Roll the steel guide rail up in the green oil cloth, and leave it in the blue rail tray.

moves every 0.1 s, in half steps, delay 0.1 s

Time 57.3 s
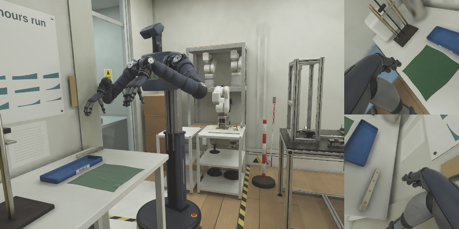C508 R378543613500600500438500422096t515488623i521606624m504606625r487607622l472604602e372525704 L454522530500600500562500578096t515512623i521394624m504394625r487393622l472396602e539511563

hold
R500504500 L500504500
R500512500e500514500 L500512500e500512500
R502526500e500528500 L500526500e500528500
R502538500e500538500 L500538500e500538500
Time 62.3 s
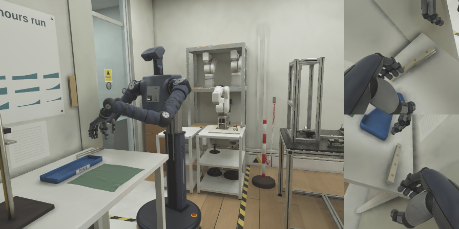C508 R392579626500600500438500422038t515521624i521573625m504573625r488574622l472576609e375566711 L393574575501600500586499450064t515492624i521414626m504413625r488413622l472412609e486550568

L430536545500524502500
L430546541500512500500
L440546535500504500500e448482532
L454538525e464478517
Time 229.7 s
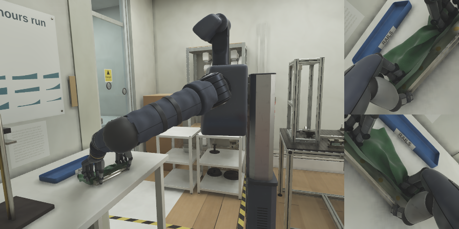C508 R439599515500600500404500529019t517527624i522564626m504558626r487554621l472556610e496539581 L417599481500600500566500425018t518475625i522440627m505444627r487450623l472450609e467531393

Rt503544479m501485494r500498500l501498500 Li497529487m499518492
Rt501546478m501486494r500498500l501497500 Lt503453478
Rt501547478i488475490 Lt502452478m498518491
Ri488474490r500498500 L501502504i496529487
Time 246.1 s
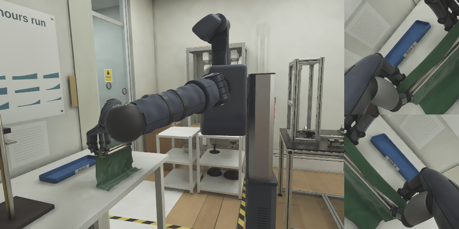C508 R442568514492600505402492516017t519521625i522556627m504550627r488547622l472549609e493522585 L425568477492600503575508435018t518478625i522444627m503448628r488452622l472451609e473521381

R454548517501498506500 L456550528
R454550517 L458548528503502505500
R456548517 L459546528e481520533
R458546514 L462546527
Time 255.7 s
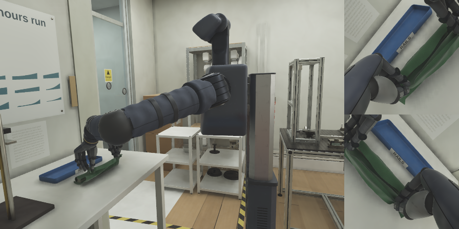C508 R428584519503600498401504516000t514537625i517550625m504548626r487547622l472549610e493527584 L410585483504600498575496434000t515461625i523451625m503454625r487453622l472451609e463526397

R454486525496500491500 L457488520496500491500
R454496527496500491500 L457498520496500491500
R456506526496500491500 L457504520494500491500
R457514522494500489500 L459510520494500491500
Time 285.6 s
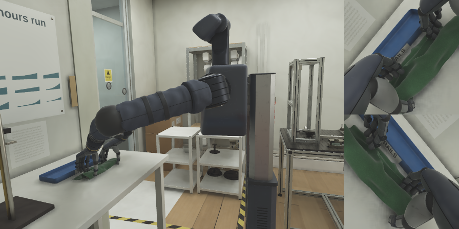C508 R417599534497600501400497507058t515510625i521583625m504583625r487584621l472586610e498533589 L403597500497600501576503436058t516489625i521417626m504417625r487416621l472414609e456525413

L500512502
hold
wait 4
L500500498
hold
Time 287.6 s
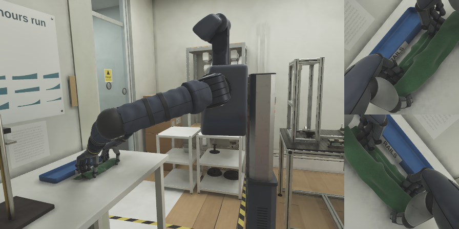C508 R417599534495600502400495507037t515518625i521570626m504569625r487570622l472573609e499534589 L403599500495600502576505436033t515479625i521431626m504432626r487430621l472426609e456527413

Rt500506500i500494500m500495500r500495500l500495500 Lt500494500i500507500m500506500r500505500l500505500
Rt500507499i500493499m500495500r500495500l500495500 Lt500494499i500507499m500506499r500505500l500505500
Rt500507499i500493499m500495500r500495500l500495500 Lt500492499i500508499m500506499r500505500l500505500
R500502500t500507500i500493500m500495500r500495500l500495500 Lt500497499i500504499m500506500r500505500l500506500
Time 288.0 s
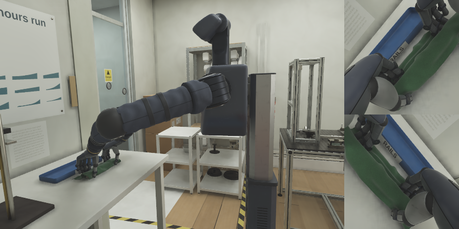C508 R417599534495600502400495507026t515523625i521565626m504563625r487563622l472567609e499534589 L403599500495600502576505436025t515477625i521435626m504439626r487436621l472432609e456527413

Ri500498500m500495500r500495500l500495500 Lr500505500l500506500
Rt500502500m500495500r500495500l500495500 Lm500506499r500505500l500506500
Rm500494500r500495500l500495500 Lm500507499r500505500l500506500
Rm500493499r500495500l500495500 Li500503499m500503498r500505500l500506500
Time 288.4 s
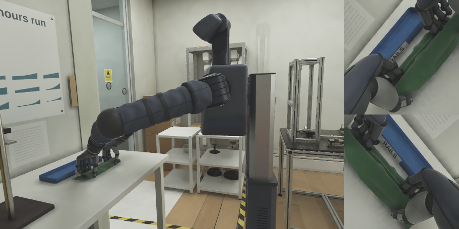C508 R417599534495600502400495507024t515523625i521565626m504559626r487557622l472560609e499534589 L403599500495600502576505436024t516478625i521436626m504442627r487443622l472440610e456527413

Rt500502499m500494499r500494500l500495500 Lt501479495i500511497m500506496l500505500
Rt501522495i500489497m501493497r500498500 Lt503464488i499518494m500510495
Rt503537487i500481493m501490494 Lt504454480i499524490m501514493
Rt505548479i499476490m501486492 Lr500501500
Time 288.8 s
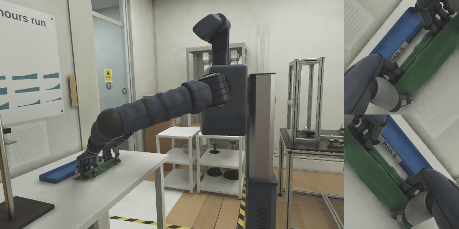C508 R417599534495600502400495507023t516522625i521563626m503557627r487552622l472555609e499534589 L403599500495600502576505436021t517476625i521437626m504442626r487447622l472445610e456527413

Lt503456480i498526490m501516493r500502500l501501500
Ri499475490m502486493r501499500 Lt502455480r500502500l501502500
Rt502546479i501474490m503485493r501498499l500499500 Lt501454479i494526489m500516492r500503500l500503500
R498504500500500500500m503484493r500497499l500498500 L505502505i491527489m500516492r500503500l500503500
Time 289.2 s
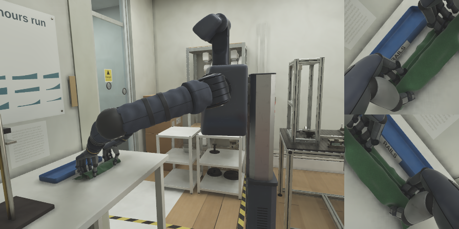C508 R417599534495600502400495507020t519525625i517563626m503558626r487554622l472554609e499534589 L403599499494600502577505437020t522476625i528437626m505444626r487448622l473447610e456527413

Ri504474490 Lm499517492
Rt502546478m501483492r500496499 Lt500454479i500526489
Lt500453478i498528488m502518492r501503499l500501500
Rm502483492l500499500 Ll500501500
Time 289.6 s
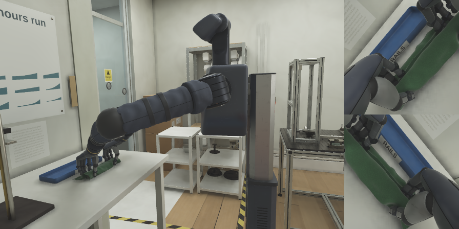C508 R417599534495600502400495507019t519525625i515562626m502558627r487553623l472552609e499534589 L403599499494600502577505436019t522475625i523438626m500445626r487450622l473449610e456527413

Rt502547478 Lr500503499l500502500
Rm503483492r502492497 Lt500452478i498529488m505518492
Ri504474490
R498502500501500504500 L501502504502500502500m504519491
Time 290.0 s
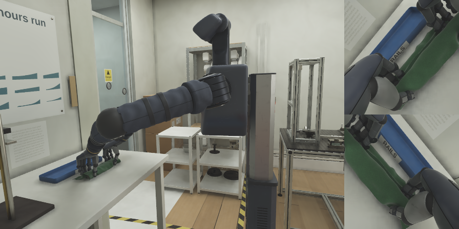C508 R417599534495600502400495507019t520525625i516561626m502558627r487553623l472552609e499534589 L403599499494600502576505436019t522475625i522438627m502444628r486450622l472451610e456527413

R494498499504500511500i502474489m503483492 L498498508506500511500t499451477i497530487m502520490
R490494500508500520500t500548477i499473488l500499500 L494494509509500518500
R488490498511500527500m503484492r501493497e504508501 L490490508511500525500
R486484497512500531500t499549477m502483492e502508498 L486484507514502531500
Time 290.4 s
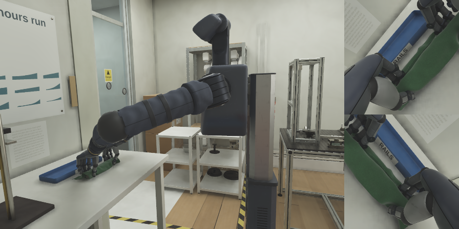C508 R416598535485599507401485506020t523525625i521562627m504556627r487552622l472551609e499535590 L402598500485599505576515436019t522476625i522439627m503445628r487451622l472451610e457529411

R482478498512500533500e503512496 L486478507516502534500i498530487
R480474496511500535500e504516493 L485474505516502534500t500449477m502520490
R481474494511500535500r501494497e500516490 L483474505516502532500
R477470493512500533500 L477472503514500531500t500449476i499530486m502521489
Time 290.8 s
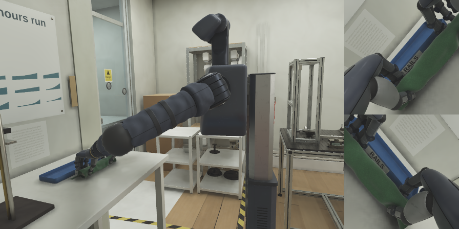C508 R411595536463592516408462504020t523523625i521560626m509556627r487550622l472551609e500537589 L397595500462591515568539438018t522476626i520440627m503445629r486451622l472451610e462537407

R471468492512502533500 L473470505514500533500t500448475i499531486
R463466492512502531500 L462464505516502534500e522540502
R455466491511502527500 L456460503514504531500
R449470492506502520500 L448466504510504520500
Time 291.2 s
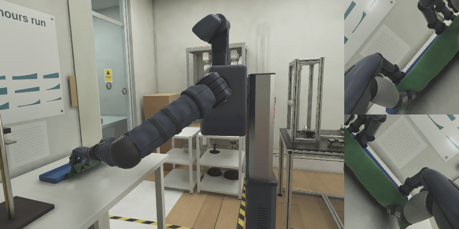C508 R403589536444579524418443501020t524523625i521560626m509556627r487550622l472551609e499540586 L389589501443578524557559442019t522476626i521440627m504445629r487451622l472451610e467546405

R444480493 L444482505505502505500
R442492494497500495500e473484462 L443498507498502491500
R445504497491502482500 L449510510490504480500
R453510499487502473500 L456514514488504471500m501520489
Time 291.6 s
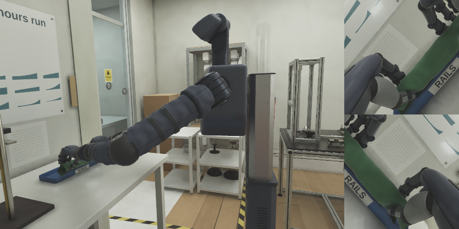C508 R392588536444579526419442502020t523523625i521560626m509556627r487550622l472551609e495540578 L376588501443578525556559442018t523476626i521441627m504445629r487451622l472451610e465546410

R461512502486500471500i499475489l500499500 L464516515488502469500
R469508504487498475500 L472510517488500471500
R477504503488498479500 L480506516488500477500
R484498499491500486500 L486496509493500486500
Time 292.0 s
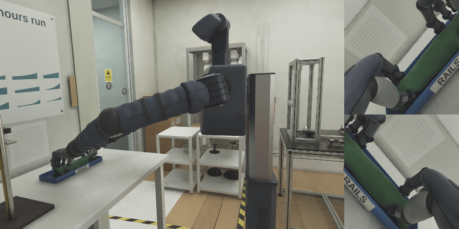C508 R385593537462591519408460507020t523523625i520559626m509556627r487550622l472550609e490536572 L369593502462591517566540436018t523476626i521440627m503445629r487452622l472451610e454527423

R493494494 L495492505
L500490502500500498500
hold
hold
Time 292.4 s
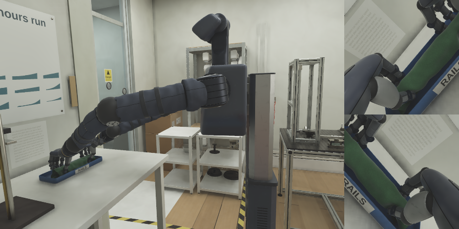C508 R383593537466593516407465508020t523523625i520559626m509556627r487550622l472550609e489535569 L368593502466593515568536436018t523476626i521441627m503445629r487451622l472451610e451520431

hold
hold
hold
Le501510494
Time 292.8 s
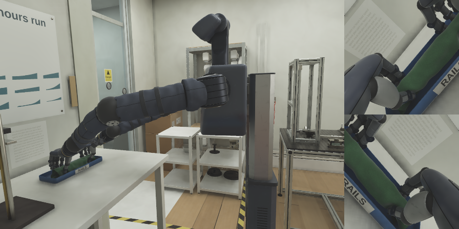C508 R383593538466593516407465508020t523523625i520559626m509556627r487550622l472550609e489535569 L368593503466593515568535436018t523476626i521440627m503445629r487451622l472451610e451519431

hold
Le504520489
hold
Le506524489
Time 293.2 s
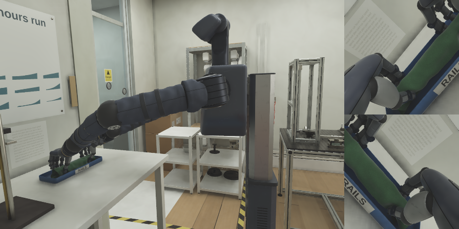C508 R383594538466593516407465508020t523523625i520559626m509556627r487550622l472550609e489535569 L368593503466593515568535436018t523476626i521441627m503445629r487451622l472451610e452522430

Ri499474489 Le506528491
Le508530491
Rt498552476 Le510530492
Ri498474488m496483491 Le509534494
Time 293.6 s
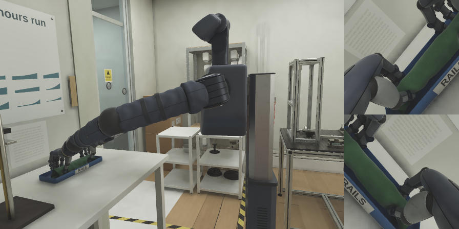C508 R383593538466593516407465508020t523523626i522559627m509555627r487550622l472550609e489535569 L368593503466593515568535435018t523476626i521440627m503445629r487451622l472451610e453528428

Le511534496
R499494496498498500500 L501494506500500498500e512530502
R492500498494500491500l500499500 L494500509496500491500e498504528
R485508503489500482500 L487508512493500482500e489488555
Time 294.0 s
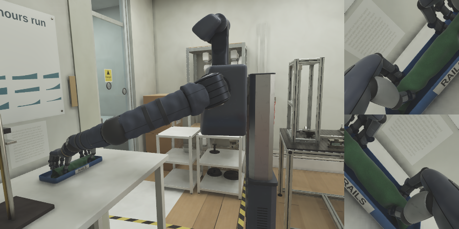C508 R383594538467593515406466508020t523523626i521559626m508555627r487550622l472550609e489535569 L368594503468594514569533435018t523476626i521440627m503445629r487451622l472451610e456535427

R483510503490500480500t499552476 L483508511492500480500e493488566
R485508501491500482500 L488508510493500482500
R492502498493500486500 L494502509495500487500
R496504497494500491500 L498502508496500491500
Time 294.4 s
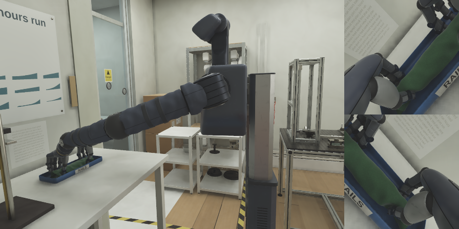C508 R380597539481598509402480510020t523523626i521559626m508555627r487550622l472549609e486533562 L365597504481598508572520434018t523476626i521440627m503445629r487451622l472451610e455533439

L498502508499500494500
R499502496
hold
hold
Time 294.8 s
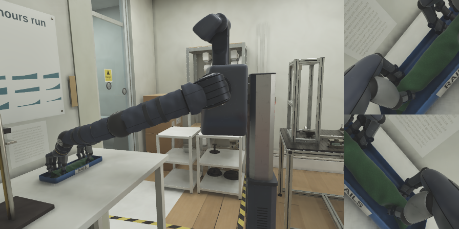C508 R380597539484598507402483510020t523523626i521559626m508555627r487550622l472549609e486533559 L365597504484598507573516434018t523476626i521440627m503445629r487451622l472451610e455533445

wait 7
Rt500547480m497485492l500501500 Lt500453479i498530487m502519490r501501500l500499500
Rt498538487i499485494m497491495r501503499l498507501 Lt499462486i499518493m501509494r500494501l498492501
Rt494514496i500503498m498507498r500516500l498518502 Lt494487496i500499498m500491498r500486500l497480501
Rt492498499i500513499m499515499r500522501l500524500 Lt492503499i500492498m501485498r500477500l500475500
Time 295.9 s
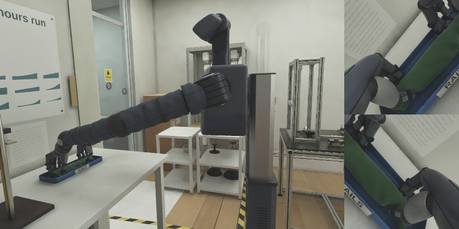C508 R381597539484598507402483510020t522524625i520561627m505556627r487552621l471553610e486533559 L365597504484598507573516434019t523475626i521439628m503444628r487448623l471446610e455533445

Rt493494499i501512499m499514498r500515500 Lt492507499i500489498m501483498r501484500l502483499
Rt495491500i501509499m499513499r500511500 Lt494509499i500489497m501487498r501491499l502492499
Rt498495500i500504500m499506500l501505499 Lt498505500i500492499m500494499r500495499l501496499
Rt500499500i499500500m500502500 Lt500501500i500498500m500499500
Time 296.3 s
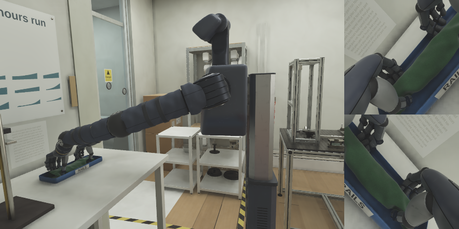C508 R380597538484598507402483510041t514519624i521575625m504574625r487573622l472575609e486533558 L365597505484598507573517434041t514481624i521425625m504425625r488428622l472425610e455533445

Ri500499500 Lt501499500
Ri500499500 Li500502501
Li500501500
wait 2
L502498498
R502496500 L502496498
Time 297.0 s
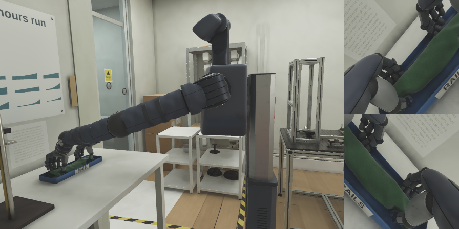C508 R380597538484598507402483510041t515519624i521575625m504574625r487575622l472577609e486533558 L365597505484598508573517434040t514481624i521426625m504425626r487425622l473423609e455533445

R502490498 L502490498
R502486498 L502486500
R502480500 L502480500
R500474500 L502474498
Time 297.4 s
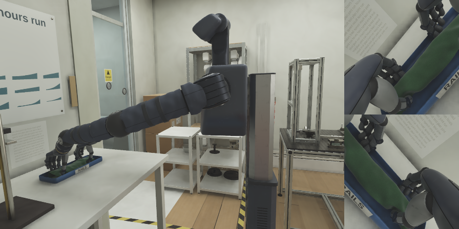C508 R381595538484598507402483510041t515519624i521575625m504574625r487575622l472577609e486532560 L366595505484598508573517434040t514481624i521426625m504425626r487425622l473423609e455532443

R500464500e496476518 L502464498
R507456497 L504456499
R521450498 L515450489
R538450493498500498500 L531448478498500498500e494460431
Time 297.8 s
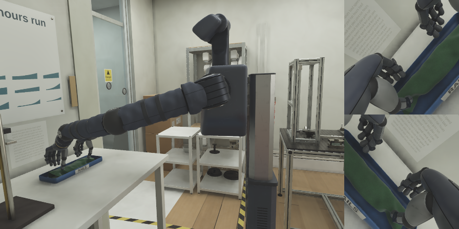C508 R381588538484598507402483510041t515519624i521575625m504574625r487575622l472577609e485528564 L366588504484598507573517434040t514481624i521426625m504425626r487425622l473423609e453529438

R559456490499502496500 L549456461
R579464485499502496500 L563464452499498496500
R587470483497502495500 L570470445499498494500
R587468483497502495500e523482556 L570468445499498494500
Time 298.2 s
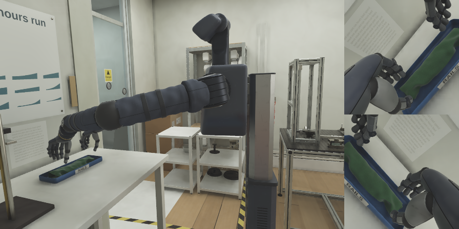C508 R393579536485599507402485512041t515519624i521575625m504574625r487575622l472577609e489524578 L375579497485599506574515434040t514481624i521425625m504425626r487425622l473423609e453521419

R587470485497502493500 L570470447497498493500
R582472486 L567472450e527472426
R570476488497502495500 L557474459499498496500e527476438
R553480490499502496500 L543480468499498496500
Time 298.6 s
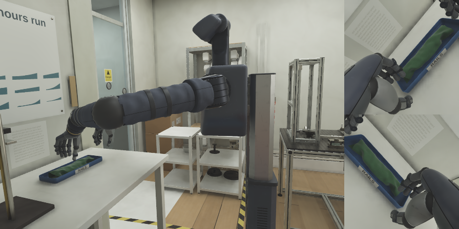C508 R411572533488599505402487513041t515519624i521575625m504574625r487575622l472577609e494520589 L390572485488599505575512435040t514481624i521426625m504425626r487425622l473423609e459516401

R528490493 L522490482
L505498495
hold
hold
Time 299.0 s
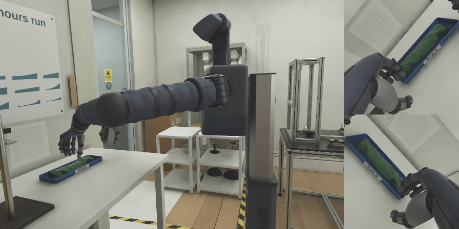C508 R419570531489599505402489514041t515519624i521575625m504574625r487575622l472577609e496519591 L396569481490599504576511436040t514481624i521426625m504425626r487425622l473423609e462514395

R502500500
hold
L502498500
hold
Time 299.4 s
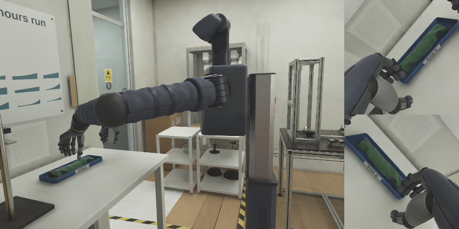C508 R419570531490599505402489514041t515519624i521575625m504574625r487575622l472577609e496519591 L396570481490599504576510436040t514481624i521426625m504425626r487425622l473423609e462515395

hold
hold
hold
hold
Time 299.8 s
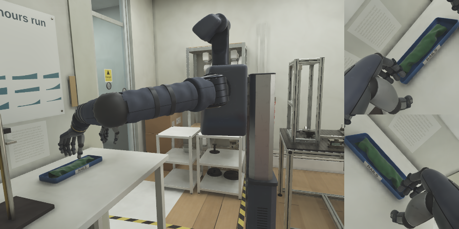C508 R419570531490599505402489514041t515519624i521575625m504574625r487575622l472577609e496519591 L396570481490599504576510436040t514481624i521425625m504425626r487425622l473423609e462514395

hold
hold
hold
hold
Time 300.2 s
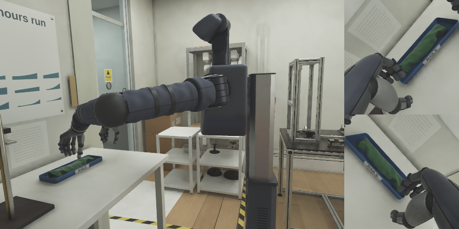C508 R419570531490599505402489514041t515519624i521575625m504574625r487575622l472577609e496519591 L396570481490599504576510436040t514481624i521426625m504425626r487425622l473423609e462514395

hold
hold
hold
hold
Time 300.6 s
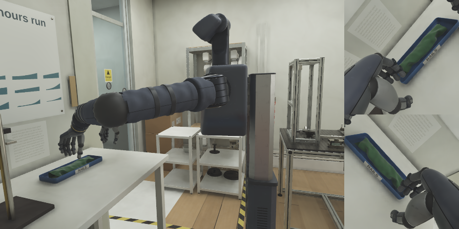C508 R419570531490599505402489514041t515519624i521575625m504574625r487575622l472577609e496519591 L396570481490599504576510436040t514481624i521425625m504425626r487425622l473423609e462514395

done
